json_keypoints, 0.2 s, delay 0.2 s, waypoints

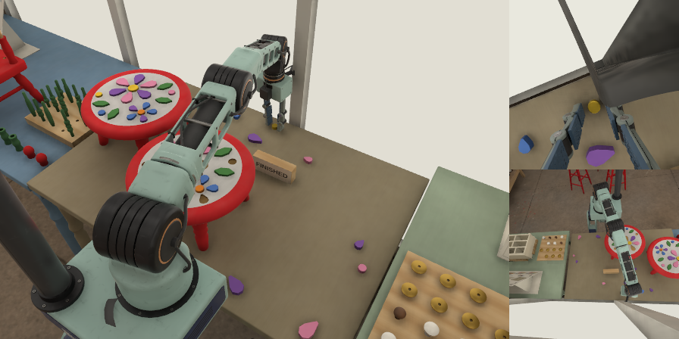R 729 160 29, 7 -1 -100, -13 -99 0, 36. Base. Camera -190 -356 917, 58 37 -73, 54 -84 -1
{"arm": {"points": [721.6, 160.9, 148.3, 733.0, 187.7, 28.6, 725.9, 132.2, 28.6]}, "base": [0.0, 0.0, 0.000]}

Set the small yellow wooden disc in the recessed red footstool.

{"arm": {"points": [721.4, 161.3, 148.3, 730.8, 170.4, 28.6, 728.2, 150.5, 28.6]}, "base": [0.0, -0.1, 0.000]}
